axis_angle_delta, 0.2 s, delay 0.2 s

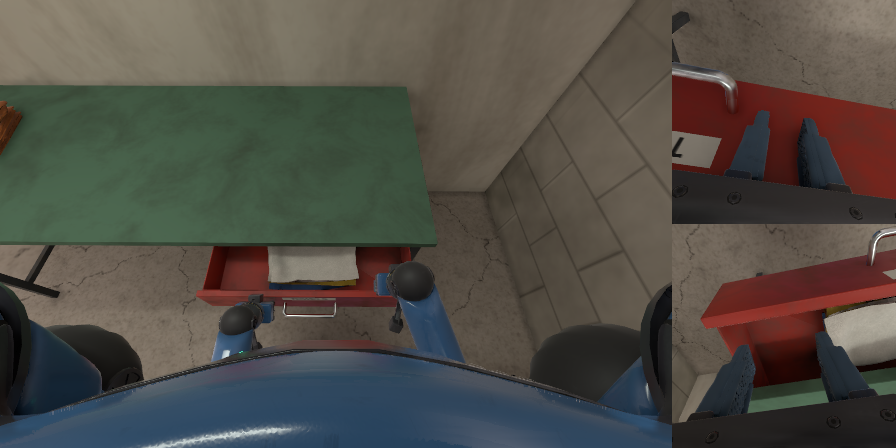R 310 -143 877, 25 0 -97, 0 100 0, 59. L 290 215 748, 38 -1 -93, 1 100 -1, 30. Base. Head 0 60. Camera 96 0 1586, 50 0 -87, 0 -100 0

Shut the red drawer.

right position: 0.0 0.0 0.0
left position: 4.0 0.0 -0.1; rotation: 0.00 -1.00 0.00 6.9
base: 0.0 0.0 0.0
